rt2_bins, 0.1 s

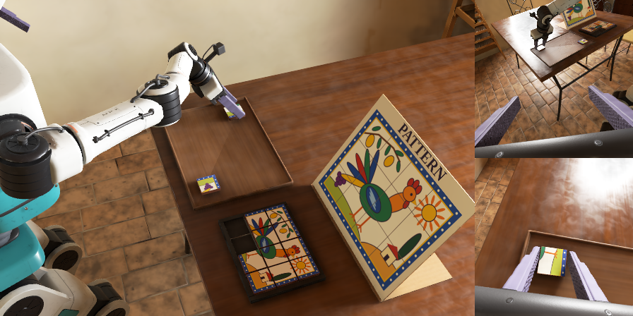R 697 -57 32, 53 -21 -82, -36 -93 0, 53. L 274 363 237, 52 -66 -55, -79 -61 -2, 128. Camera -107 -948 1066, 47 51 -72, 74 -67 0

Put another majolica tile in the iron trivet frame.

0 128 128 128 128 128 128 175 128 128 128 128 128 128 0
